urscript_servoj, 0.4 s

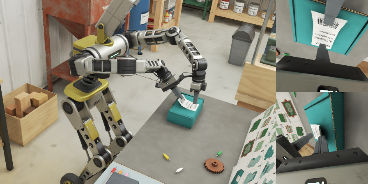R joints 109 2 -110 97 -122 70 9, 506 80 101, 71 10 -69, -69 -9 -72, 0. L joints 111 13 -121 59 -59 72 46, 587 94 100, 11 -9 -99, -14 98 -10, 0. Torso joints 345. Base. Camera 1040 -1320 1020, -42 74 -53, 84 54 9
servoj([1.9018, 0.0293, -1.9120, 1.6977, -2.1235, 1.2227, 0.1621]) # right
rq_move(255) # right
servoj([1.9412, 0.2313, -2.1111, 1.0382, -1.0252, 1.2512, 0.8036]) # left
rq_move(255) # left
set_torso([0.345])
set_base([0.000, 0.000, 0.0000])

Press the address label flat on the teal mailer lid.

servoj([1.8827, 0.0234, -1.9271, 1.7018, -2.1484, 1.2194, 0.1837]) # right
servoj([1.9009, 0.2278, -2.1225, 1.0467, -1.0451, 1.2055, 0.8143]) # left
set_base([0.000, 0.000, 0.0001])
